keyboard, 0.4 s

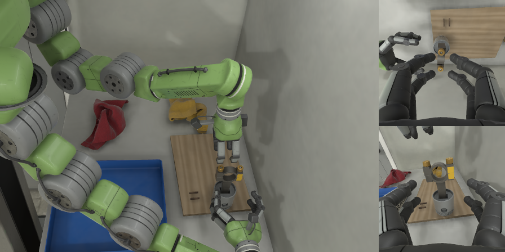R 216 875 601, -10 9 99, 99 8 9, 88, tips 18 -52 146, 18 52 146, -18 51 146, -18 -51 147. L 175 767 675, 11 99 1, -9 0 100, 24, tips 18 21 147, 18 -19 147, -18 -20 146, -18 20 147. Base. Camera 1011, 7 71 70, 99 -10 0

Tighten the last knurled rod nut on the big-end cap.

R> x1 L> r13 s1 z4 thumb 0 -1 0 middle 0 2 0 ring 0 -2 0
